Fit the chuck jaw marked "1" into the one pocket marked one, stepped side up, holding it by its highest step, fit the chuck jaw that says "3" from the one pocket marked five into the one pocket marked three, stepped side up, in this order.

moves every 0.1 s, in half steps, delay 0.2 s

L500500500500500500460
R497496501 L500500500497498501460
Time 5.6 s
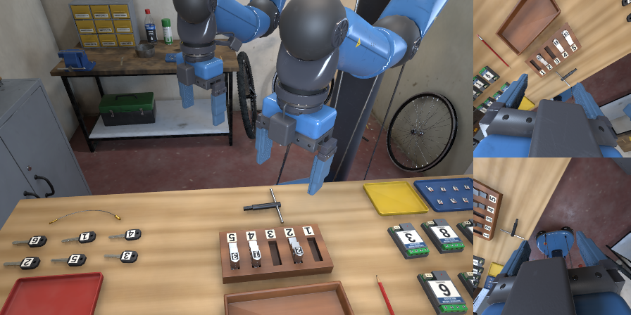C540 R482589394500600500428500569094e517554462 L522584339500600500428500569094e576548395

R491492501 L497500497496494500460
R483490500497500501500 L493502495493488502500
R479488498497500503500 L491504490490480505460
R477484499497500503500 L488506487485474505460
R474482501497500503500 L486506486483472506470
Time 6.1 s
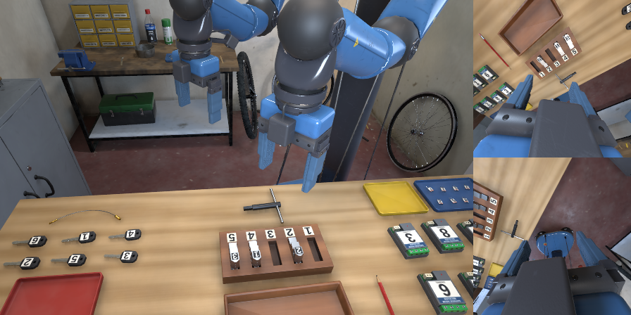C540 R479587394499600499428500569094e516553462 L521585338498600495422502562060e576549396

R470480501495500502500 L486508486480470507500
R470480501 L484508485480470507500
R470480501497500503500 L485506483481470505500
R469480503497500503500 L487506484481468505500
R471478504497500503500 L487506484482468508500
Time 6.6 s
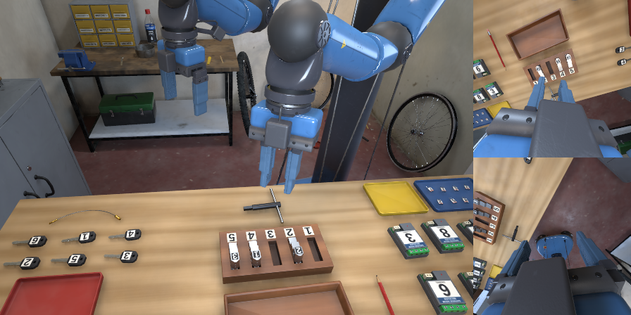C540 R471582394497600495428501569094e512550461 L517587333497597476407506537030e575552400

R473478504497500503500 L487506484482470508500
R472480506497500503500 L489506485481470505500
R474480505497500503500 L488506487481470505500
R476482506497500503500 L488504487483472506500
R478484507497500503500 L488502487483474506500
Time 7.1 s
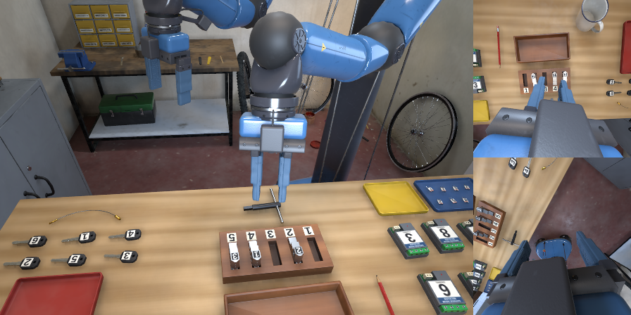C540 R463576395494600492428501569094e508548462 L514589329501591459400504506030e573553403

R481486505497500503500 L491502490485480505500
R486488503 L496502494490486503500
R493492502
R497496501 L500500500
L500500500500500500500
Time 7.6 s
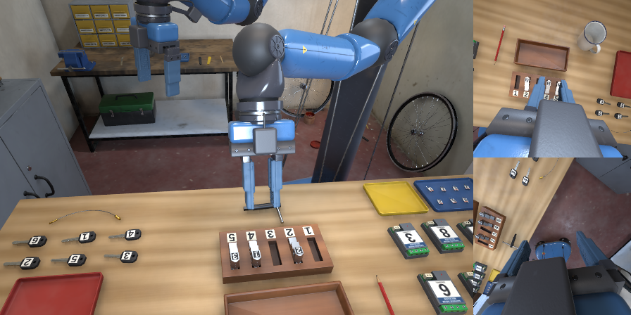C540 R458573396492599490428502569094e505547462 L511590327505587450401500490030e571552405

L500500500
hold
R500504500 L502504501
R502514501e502518501 L502514501e502516501
R502528501e502534501 L500528500e500530500
R500540500e502544501 L500540500e500540500
R498548499e501546503 L500548500e502544501
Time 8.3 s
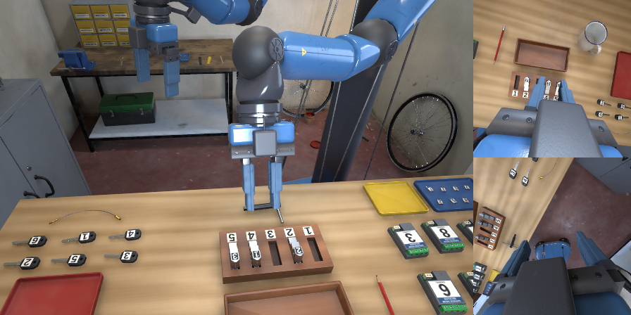C540 R458576397492599490428501569094e505550462 L512592327505587450401500489030e571555405

R500552500e503548503 L500552500e502544501
R500546500e501546503 L500546500e500542500
R500542500e501544503 L500542500e500542500
R502542501e501546503 L501542503e500544500
R502542501e501546503 L502540501e500544500
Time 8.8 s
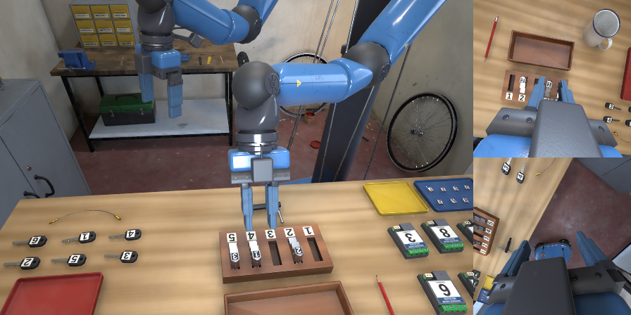C540 R458588396492599490428501569094e506560462 L511604326505587450401500490030e571565405

R500542500e501546503 L500542500e500544500
R500542500e499544502 L500542500e500542500
R500542500e501544503 L500542500e500542500
R500536500e500542500 L500536500e500542500
R499526502e498538499 L502526501e498538499
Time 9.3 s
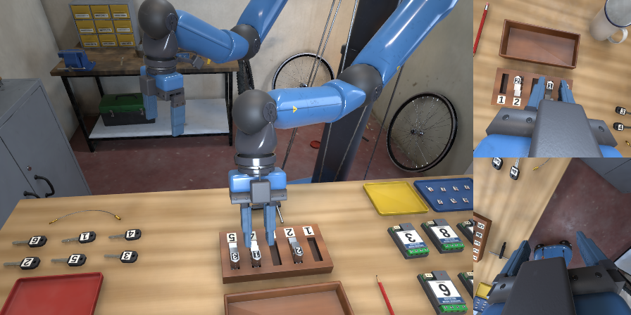C540 R458601396492599490428501569094e506574462 L512617327505587450401500489030e571579405

R499512502 L502512501e500522500
R502502501
L499500502
hold
hold
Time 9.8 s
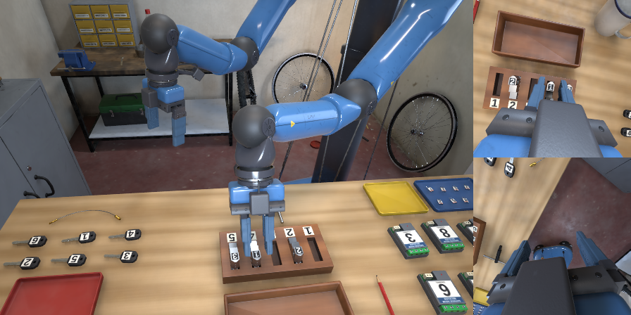C540 R458605396492599490428501569094e505579462 L512622326505587450401500489030e571584405

L500508500
L500518500
L502522501
L502520501
L502514501
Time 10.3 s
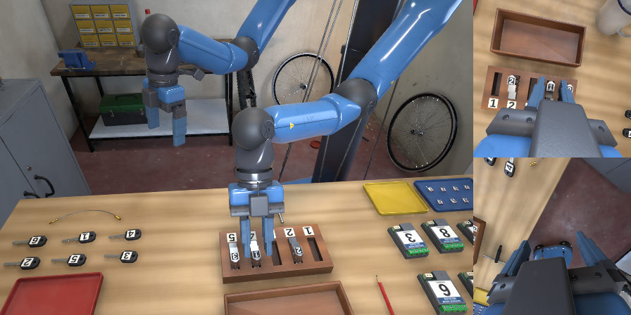C540 R458606396492599490428501569094e505579462 L511625327505587450401500490030e571584405

L500508500
hold
hold
L500500500500498500470
hold
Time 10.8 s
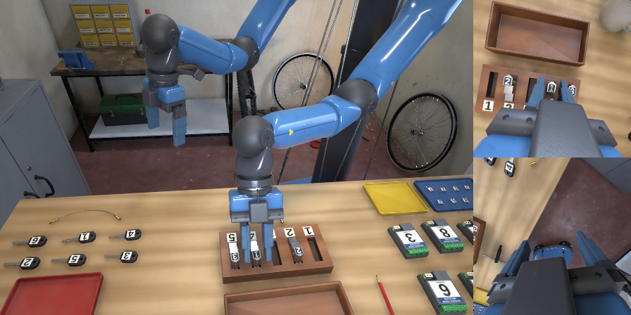C540 R458606396492599490428501569094e505579462 L512628327505587450401500489030e571585405

hold
hold
hold
hold
hold
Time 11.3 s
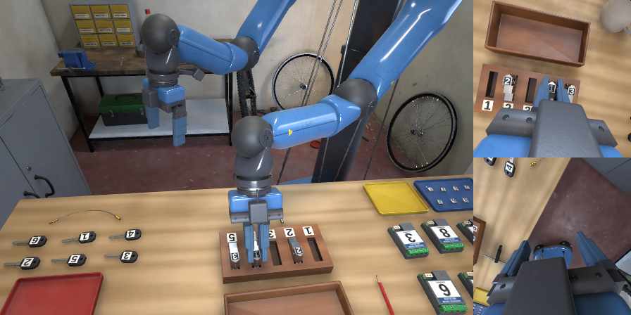C540 R458606396492599490428501569094e505579462 L511628327506587450401500489016e571584405

hold
L501486503
L501472503
L502458501
L506448502
L525454503
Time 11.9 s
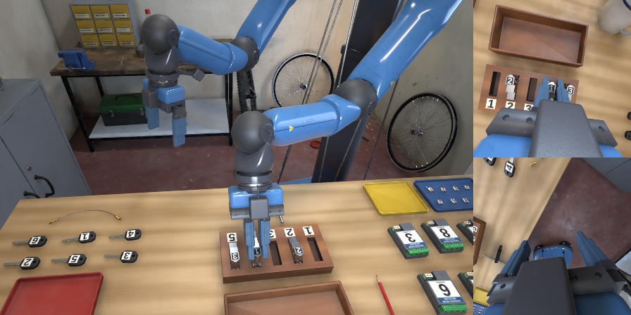C540 R458606396492599490428501569094e505579462 L512623327506587450401500489016e571584405

L545466505
L568482507
L581494508500500500500
L586500510
L588500511
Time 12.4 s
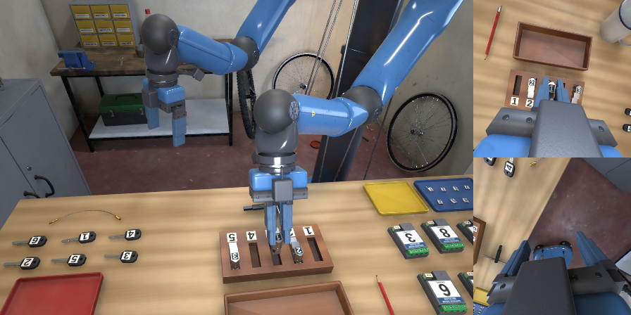C540 R458606396493599490428501569094e505579462 L525616328505587450401500489016e579592407

L574508507
L555516506
L531522503
L512526502
L504518501
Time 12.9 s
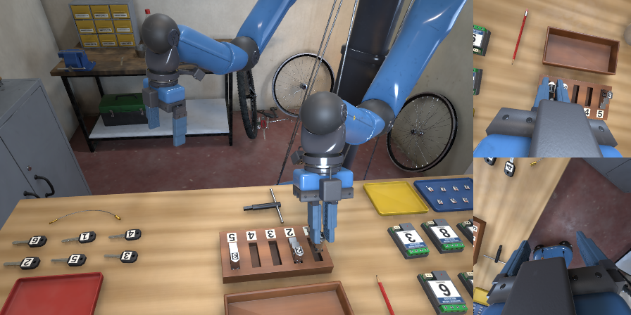C540 R458606396492599490428501569094e505579462 L542619330505587450401500489016e590602411

L502510501
L500502500
L500500500
hold
hold
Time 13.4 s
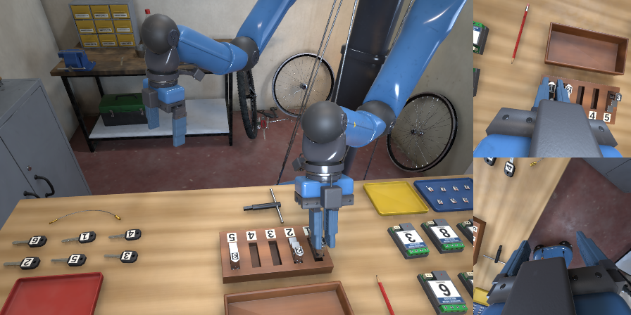C540 R458606396492599490428501569094e505579462 L543622330506587450401500489016e591602412

L499504502
L499512502502500501500
L501516503
L502516501
L502516501
L502516501
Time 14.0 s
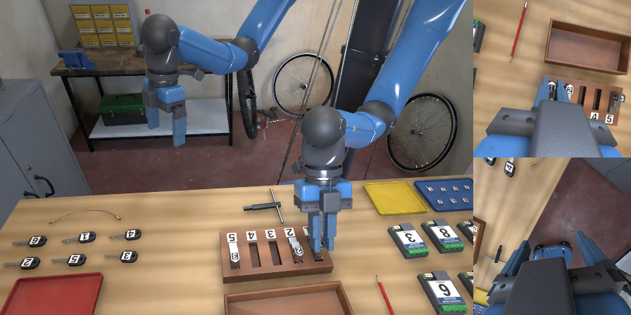C540 R458606396492599490428501569094e505579462 L543625330505587451401500489016e592603412

L500510500
L499506502
hold
hold
L502502501500500500514
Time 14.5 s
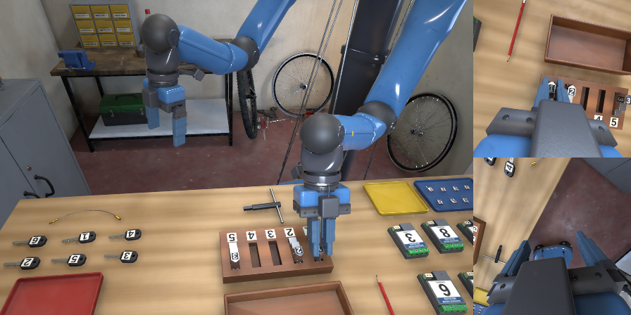C540 R458606397492599490428501569094e505579462 L543628330505587451401500489016e592603413

hold
hold
hold
hold
L500498500
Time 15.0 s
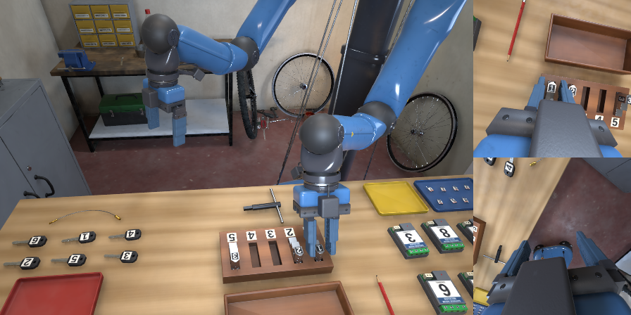C540 R458606396492599490428501569094e505579462 L543628330505587451401500489030e592604413

L500492500
L500480500
L494470500
L485462501
L467466502
L448480501498500499500
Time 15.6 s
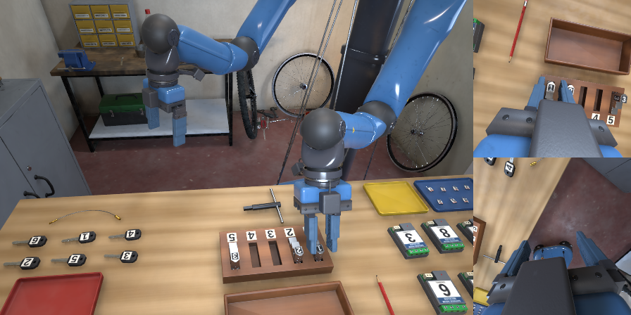C540 R458606396492599490428501569094e505579462 L542624330505587451401500489030e590602412

L431492501
L416496502498500499500
L406498500497500501500
L401498500497500501500
L408496501497502501500
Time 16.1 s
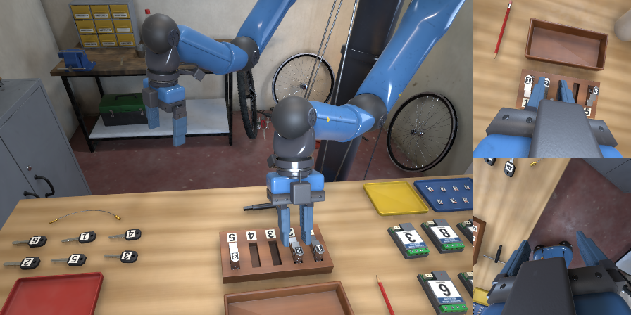C540 R458606396492599490428501569094e505579462 L524620330506586449401500489030e577592408

L420496501497502501500
L439502502497500501500
L456512502
L477516499
L491512501
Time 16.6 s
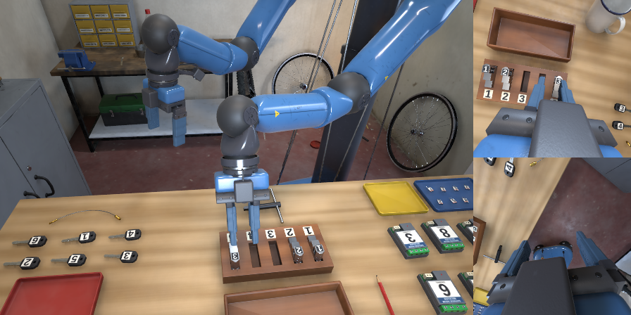C540 R458606397492599490428501569094e505579462 L503620330506585448401500489030e564578406

L497510501
hold
hold
L502500501
hold
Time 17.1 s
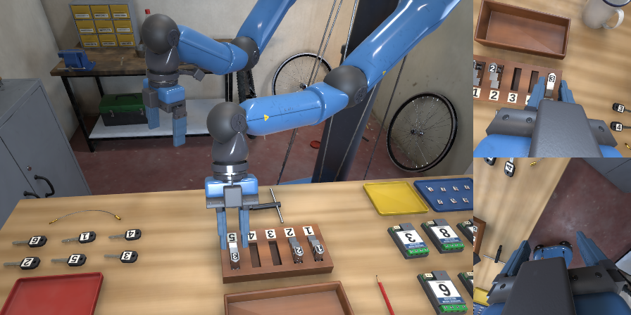C540 R458606396492599490428501569094e505579462 L500623330506585447401500489030e563577406

hold
hold
L500508500
L500518500
L502526501
L500530500
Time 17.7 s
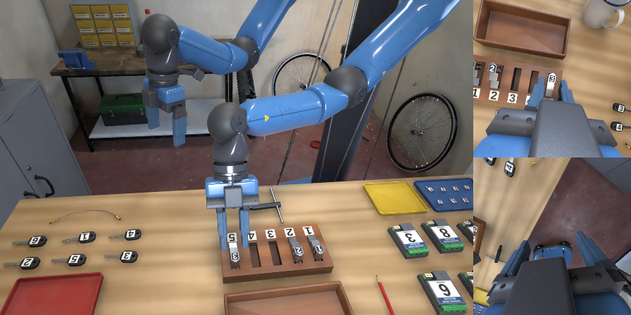C540 R458606396492599490428501569094e505579462 L501625330506585448401500489030e564577406

L500526500
L500514500
hold
hold
L499500502500500500470
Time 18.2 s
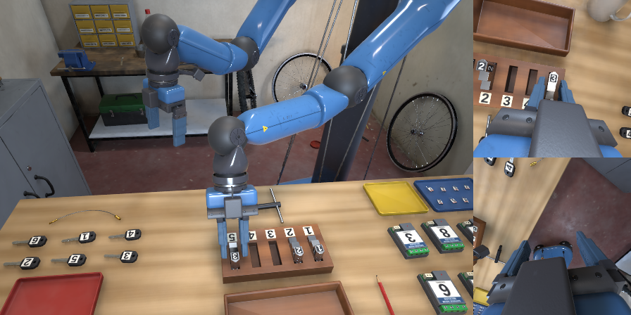C540 R458606396492599490428501569094e505579462 L501631330506585447401500489030e564577406

hold
hold
hold
hold
hold
